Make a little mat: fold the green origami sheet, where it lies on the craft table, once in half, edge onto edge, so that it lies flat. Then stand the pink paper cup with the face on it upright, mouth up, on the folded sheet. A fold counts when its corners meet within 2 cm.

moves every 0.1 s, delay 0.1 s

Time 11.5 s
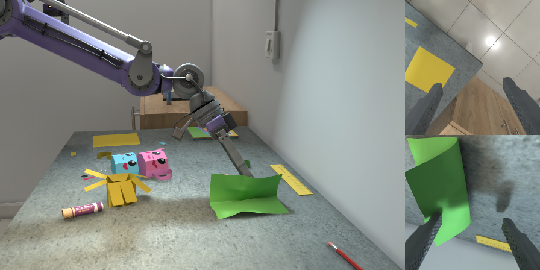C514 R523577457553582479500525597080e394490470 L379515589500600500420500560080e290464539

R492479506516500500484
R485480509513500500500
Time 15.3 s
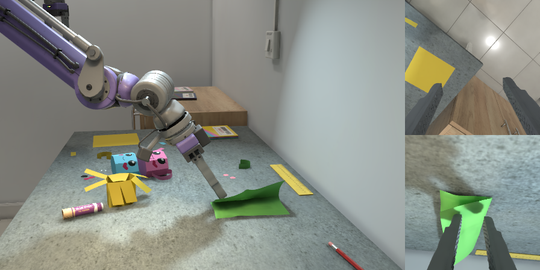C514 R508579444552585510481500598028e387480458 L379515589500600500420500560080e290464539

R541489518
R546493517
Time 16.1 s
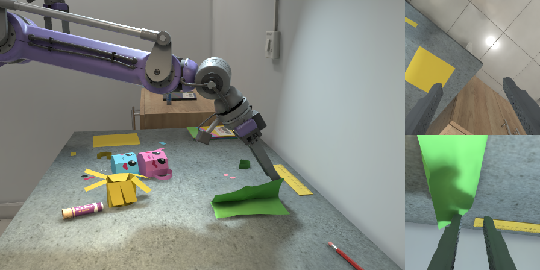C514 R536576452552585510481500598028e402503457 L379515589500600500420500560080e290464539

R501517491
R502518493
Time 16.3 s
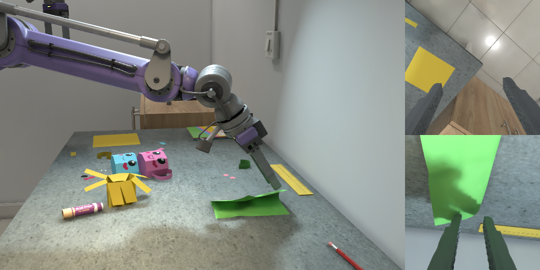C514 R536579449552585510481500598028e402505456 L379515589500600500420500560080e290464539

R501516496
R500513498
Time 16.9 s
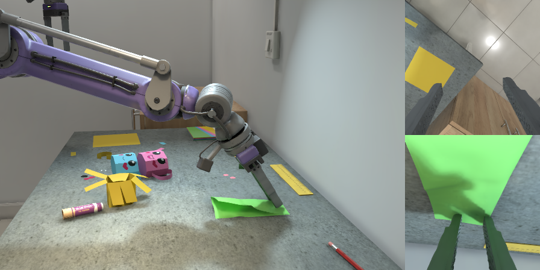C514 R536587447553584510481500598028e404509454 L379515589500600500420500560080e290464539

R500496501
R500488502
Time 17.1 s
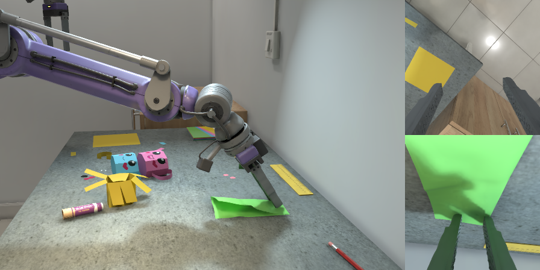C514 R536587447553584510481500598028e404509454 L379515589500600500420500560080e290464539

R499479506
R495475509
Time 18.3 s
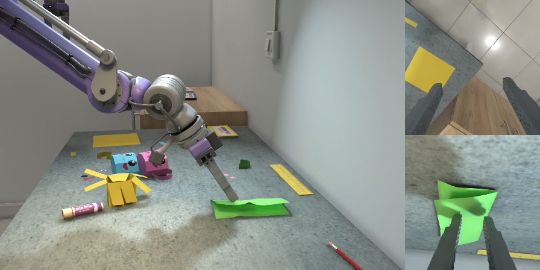C514 R513583443552585510481500598028e391485456 L379515589500600500420500560080e290464539

R500509499
R500506500
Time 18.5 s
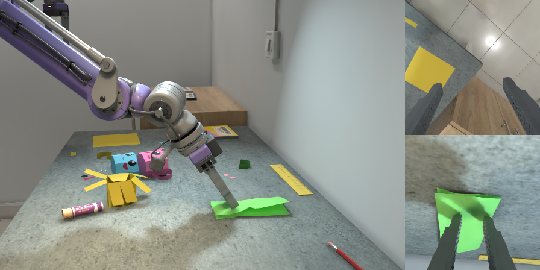C514 R513586442552585510481500598028e393487456 L379515589500600500420500560080e290464539

hold
hold
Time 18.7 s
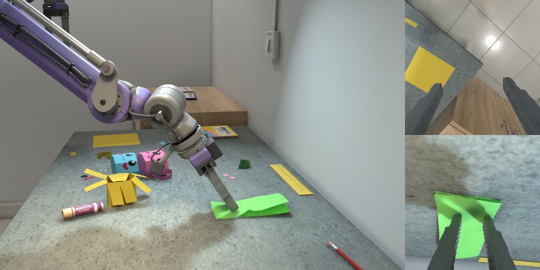C514 R513587442553584510481500598028e393487456 L379515589500600500420500560080e290464539

hold
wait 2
R500496500
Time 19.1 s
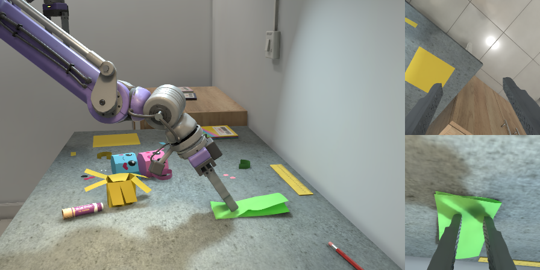C514 R513587442553584510481500598028e393487456 L379515589500600500420500560080e290464539

R500488502
R500480506
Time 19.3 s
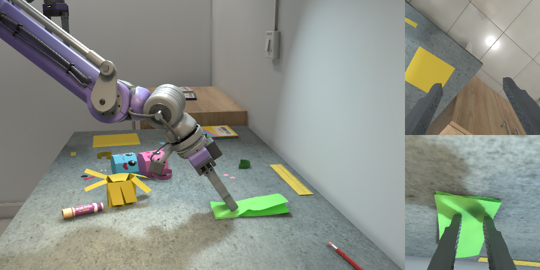C514 R513586442552585510481500598028e393487456 L379515589500600500420500560080e290464539

R502475510
R517479512500501500500
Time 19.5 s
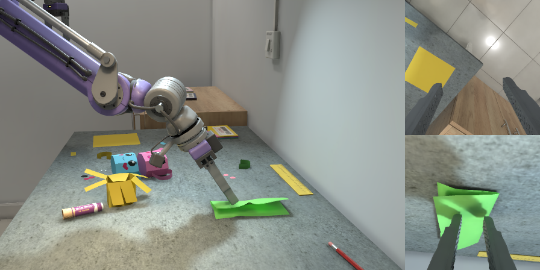C514 R513582443552585510481500598028e391485457 L379515589500600500420500560080e290464539

R535487513500502500500
R544496510500503500500
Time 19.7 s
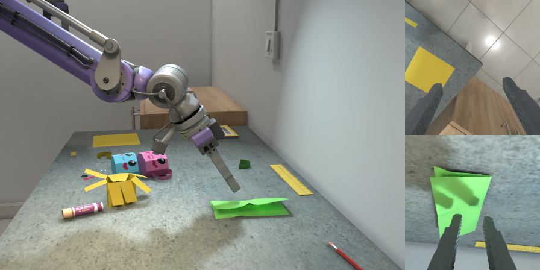C514 R516577446552585510481500598028e391484458 L378515589500600500420500560080e290464539

R543502505500503500500
R527508498500502499500
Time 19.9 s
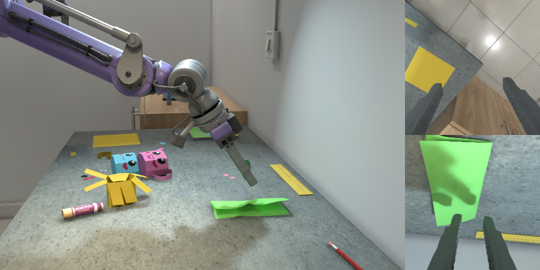C514 R526576449552585509483500599028e396492458 L379515589500600500420500560080e290464539

R510514492
R502517490
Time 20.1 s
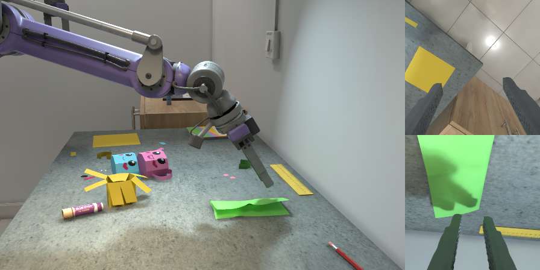C514 R533577449552585508485500599028e400500457 L379515589500600500420500560080e290464539

R501518493
R501516496
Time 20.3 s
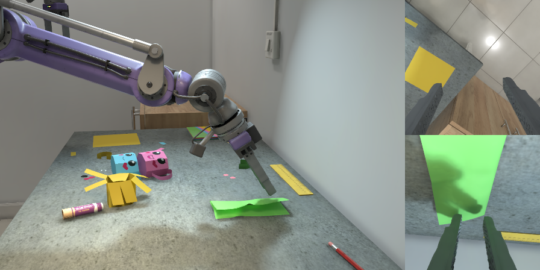C514 R533581446552585508485500599028e401502456 L379515589500600500420500560080e290464539

R500513498
R500509499
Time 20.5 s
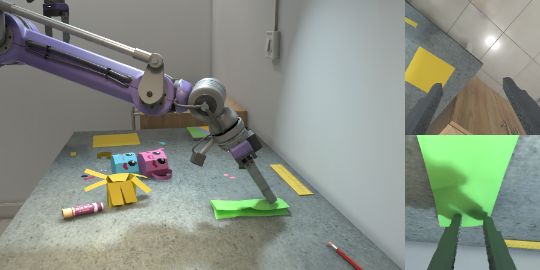C514 R533585445553585508485500599028e402504455 L379515589500600500420500560080e290464539

R500506500
hold
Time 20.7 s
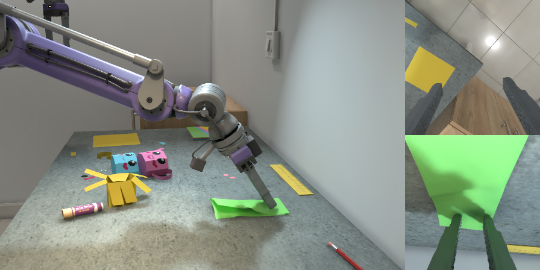C514 R533587445553585508485500599028e402505455 L379515589500600500420500560080e290464539

hold
R500503500500500501500
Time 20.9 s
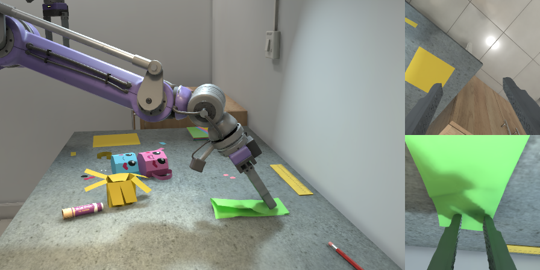C514 R533587445553584508485500599028e402505455 L378515589500600500420500560080e290464539

hold
hold
R500496501
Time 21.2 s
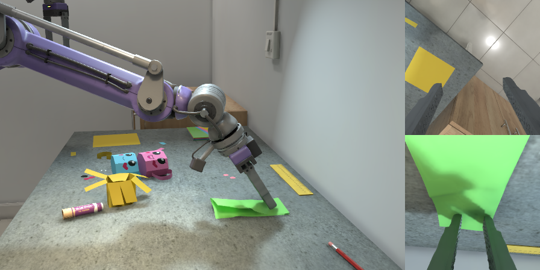C514 R533587445553585508485500599028e402505455 L379515589500600500420500560080e290464539

R500488502
R500479506
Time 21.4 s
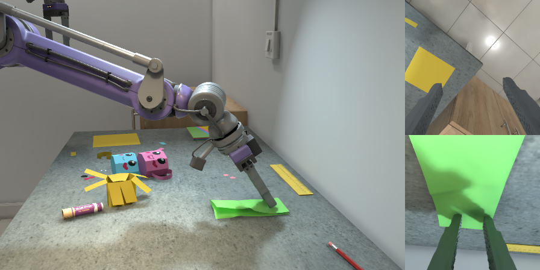C514 R533585445553585508485500599028e402504455 L379515589500600500420500560080e290464539

R498474511500500500540
R494471519499500502540
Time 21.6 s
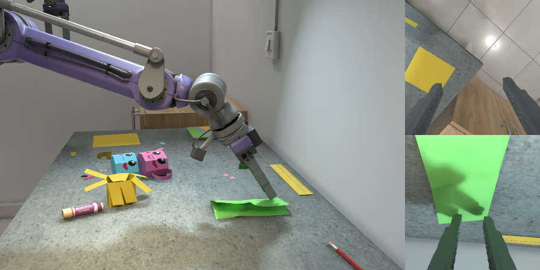C514 R533580447552585508485500599028e401502456 L379515589500600500420500560080e290464539

R488471526497499504540
R473478530493498509540
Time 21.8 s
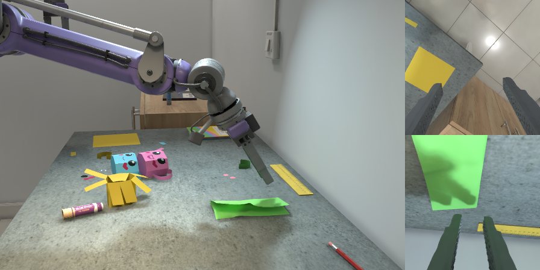C514 R531574452551586507485501599035e400499458 L379515589500600500420500560080e290464539

R457486530490497514538
R450490528488496517500
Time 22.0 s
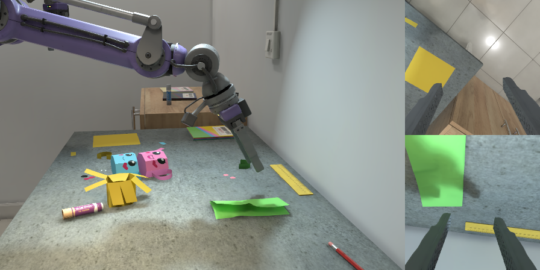C514 R524570459543590502483506598064e397493462 L379515589500600500420500560080e290464539

R448493527487496518500
R448494528487496519500
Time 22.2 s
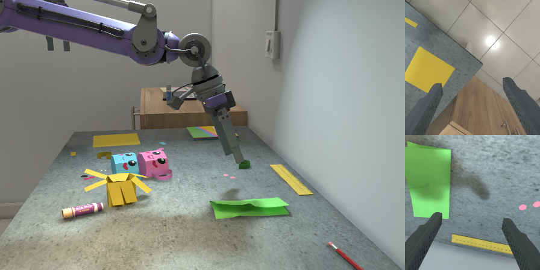C514 R513567465531595495479513597080e393487466 L379515589500600500420500560080e290464539

R449495528487496519500
R450497529488496518500
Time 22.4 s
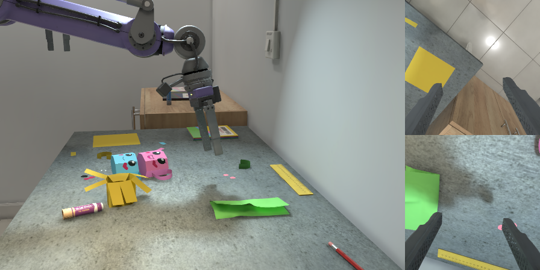C514 R501566471518597486473519595080e389483471 L379515589500600500420500560080e290464539

R451498531488496517500
R452500532488496517500
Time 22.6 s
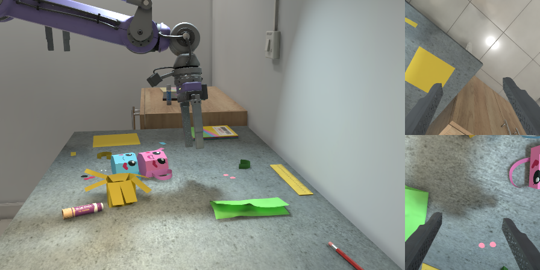C514 R490565477507597477468524592080e387481475 L379515589500600500420500560080e290464539

R453502533489497517500
R455503532489497516500
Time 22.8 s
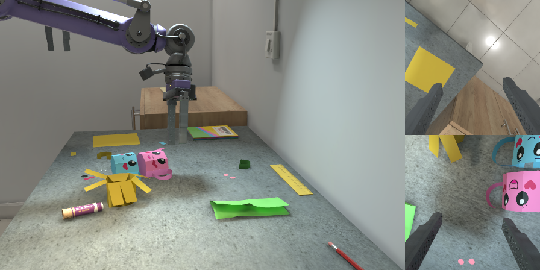C514 R480565484496595468462528588080e385481480 L379515589500600500420500560080e290464539

R459503530490497515500
R469502524492498512500
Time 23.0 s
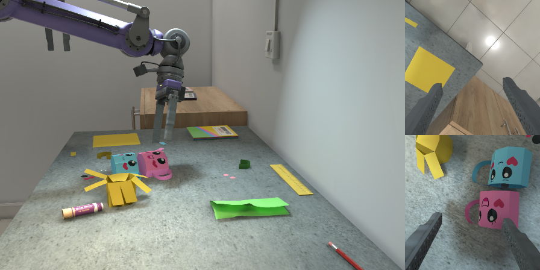C514 R470566491486591461457530585080e383481484 L379515589500600500420500560080e290464539

R479501516495499508500
R489501508498499504500
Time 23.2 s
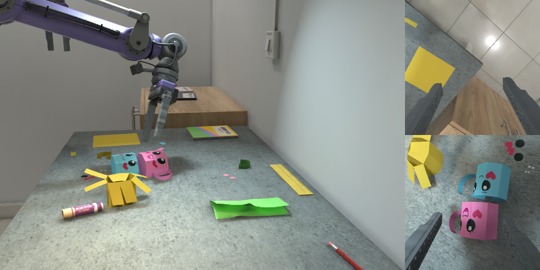C514 R464566496480587455453531583080e383483488 L379515589500600500420500560080e290464539

hold
R500500500500500501500
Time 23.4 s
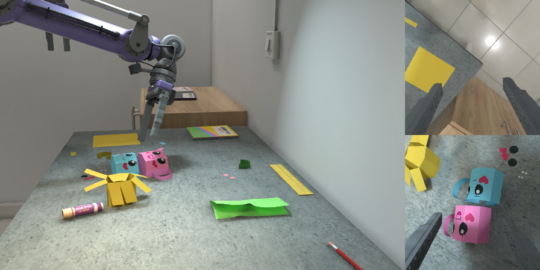C514 R462566497478586454452531582080e383483489 L379515589500600500420500560080e290464539

hold
R501501500
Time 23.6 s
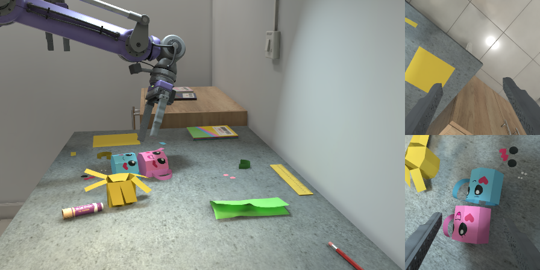C514 R462566497478586454452531582080e383483489 L379515589500600500420500560080e290464539

R504506501
R508511501500501500500
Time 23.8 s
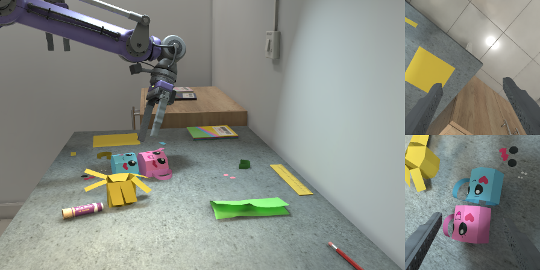C514 R462567497478586454452531582080e383484489 L379515589500600500420500560080e290464539

R510518499
R510523497
